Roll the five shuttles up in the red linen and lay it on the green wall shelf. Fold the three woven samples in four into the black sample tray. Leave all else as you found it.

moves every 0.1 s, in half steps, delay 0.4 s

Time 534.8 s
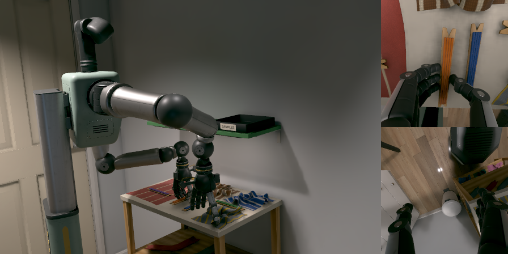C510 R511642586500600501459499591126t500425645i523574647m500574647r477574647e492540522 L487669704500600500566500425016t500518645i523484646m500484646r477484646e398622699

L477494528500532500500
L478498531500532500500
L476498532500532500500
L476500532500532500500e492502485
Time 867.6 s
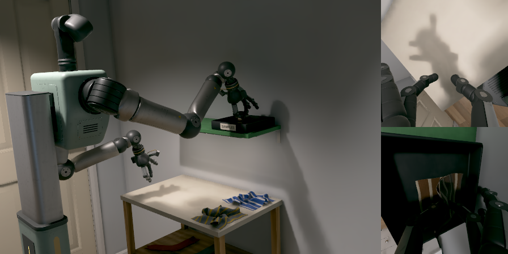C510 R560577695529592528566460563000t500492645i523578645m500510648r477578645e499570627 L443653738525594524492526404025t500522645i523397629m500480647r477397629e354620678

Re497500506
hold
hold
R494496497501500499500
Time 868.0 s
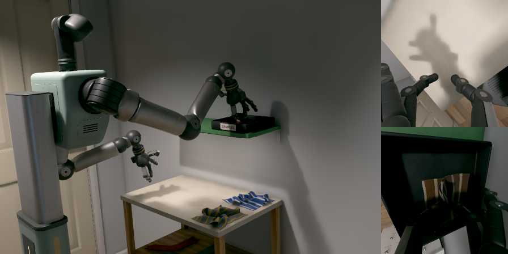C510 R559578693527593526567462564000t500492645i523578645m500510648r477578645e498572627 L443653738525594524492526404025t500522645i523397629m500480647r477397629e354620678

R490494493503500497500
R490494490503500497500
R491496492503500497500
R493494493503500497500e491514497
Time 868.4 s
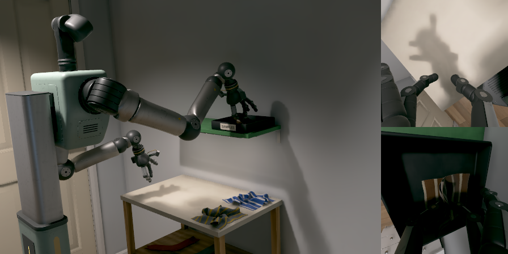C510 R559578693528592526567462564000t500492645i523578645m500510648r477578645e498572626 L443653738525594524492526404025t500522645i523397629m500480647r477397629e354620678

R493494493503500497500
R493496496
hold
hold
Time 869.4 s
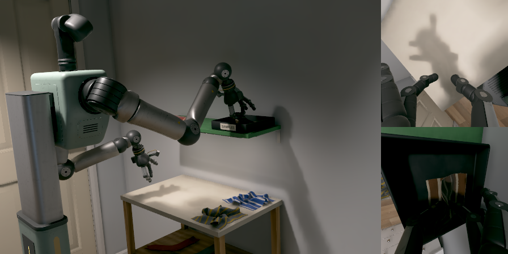C510 R557577692530591529566458562000t500492645i523578645m500510648r477578645e497576624 L443653738525594524492526404025t500522645i523397629m500480647r477397629e354620678

R481488482510500490500t500486501i500513491m500513500r500513491
R478486480510500493500t500491501i500508493m500510501r500509494
R477484478510500493500t500496500m500503500r500507495
R475486480510500490500i500502498
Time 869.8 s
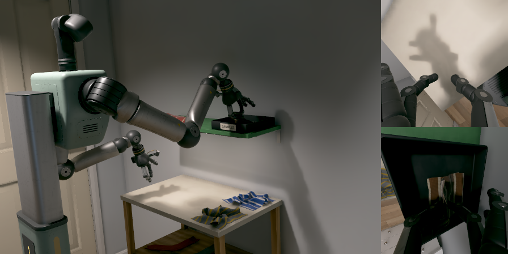C510 R555575690535588533564452560007t500487644i523594636m500512646r477593637e497580620 L443653738525594524492526404025t500522645i523397629m500480647r477397629e354620678

R477484481510500490500i500502498
R479480481510500490500
R481476482508500491500
R481476482508500491500
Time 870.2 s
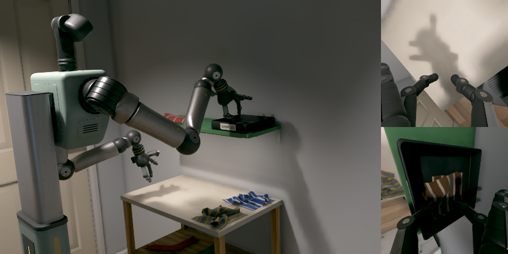C510 R550572686541582539560443556025t500478645i523599632m500520646r477602630e497584614 L443653738525594524492526404025t500522645i523397629m500480647r477397629e354620678

R480478484510500490500i500503498
R479480481510500490500e502508477
R479484481508500491500i500504496e500508476
R479490481508500491500e498512476
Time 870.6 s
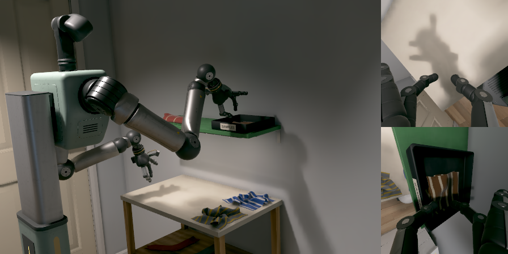C510 R547568682547576545555435552024t500478645i523598633m500520646r477602629e497587608 L443653738525594524492526404025t500522645i523397629m500480647r477397629e354620678

R477494481508500491500
R475496480507500493500
R477494478505500494500
R477496478505500494500
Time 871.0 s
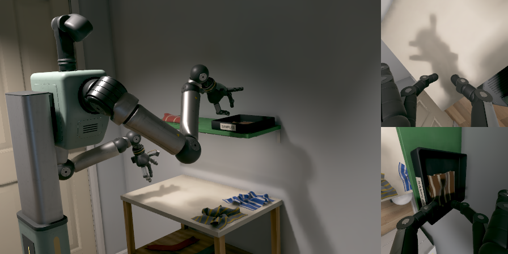C510 R543564678553569550550428547024t500478645i523601630m500520646r477602629e497589602 L443653738525594524492526404025t500522645i523397629m500480647r477397629e354620678

R475496477507500493500
R474498478507500493500
R475498480505500494500
R478498482504500496500
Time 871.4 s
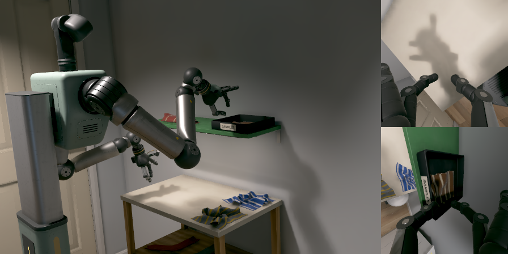C510 R538563674556564553546423544024t500478645i523602629m500520646r477602629e496592595 L443653738525594524492526404025t500522645i523397629m500480647r477397629e354620678

R485500486503500497500
R490498490
R493498496501500499500
hold
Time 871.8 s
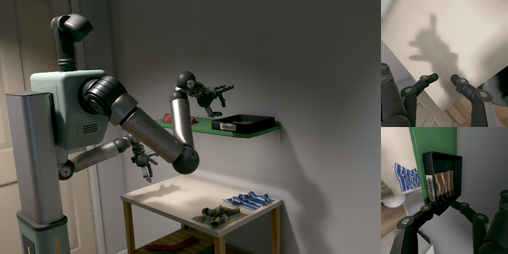C510 R533563669559559555543419540024t500478645i523602629m500520646r477602629e495595589 L443653738525594524492526404025t500522645i523397629m500480647r477397629e354620678

hold
hold
hold
hold
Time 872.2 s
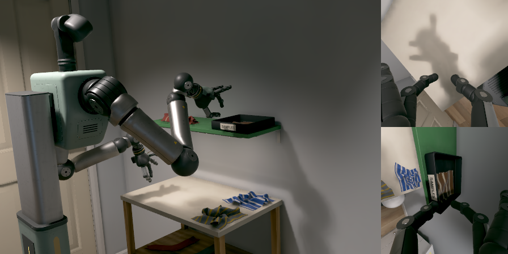C510 R532563668560557556542418539024t500478645i523602629m500520646r477602629e494595587 L443653738525594524492526404025t500522645i523397629m500480647r477397629e354620678

R497498500
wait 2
B500499500
B497492500
B493478500
B489463501
B486452501
B485448500
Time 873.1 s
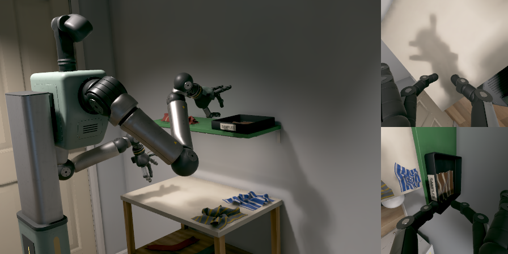C510 R532563668560557556542418540024t500478645i523602629m500520646r477602629e495595586 L444653737525594523492526404025t500522645i523397629m500480647r477397629e355620676

B485451500
B488460500
B492472501
B496487500
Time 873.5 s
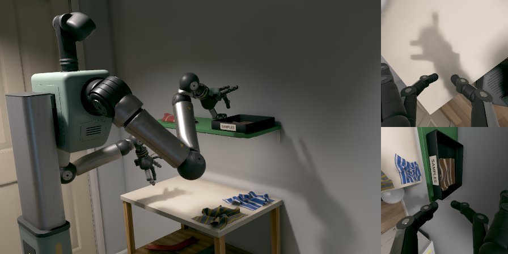C510 R542563649560557556542418539024t500478645i523602629m500520646r477602629e504595568 L453653718525594524492527404025t500522645i523397629m500480647r477397629e363620659

hold
hold
hold
hold
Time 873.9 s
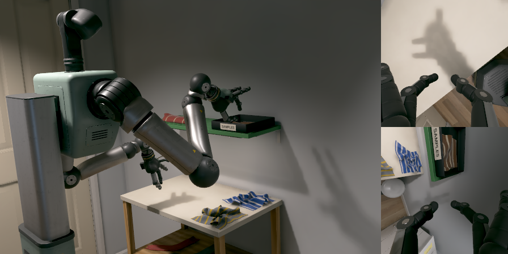C510 R548563637559557556542418539024t500478645i523602629m500520646r477602629e510595556 L459653706524594524492527404025t500522645i523397629m500480647r477397629e370620646

hold
hold
hold
hold
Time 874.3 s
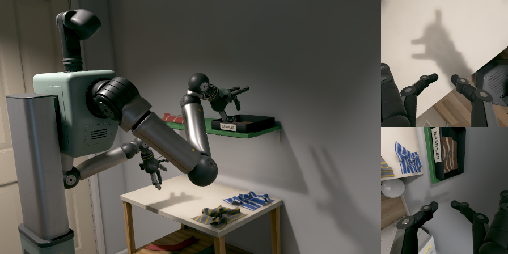C510 R547563638560557556542418540024t500478645i523602629m500520646r477602629e509595556 L458653707525594524492526404025t500522645i523397629m500480647r477397629e369620647

hold
hold
Re481516515
Re459534530
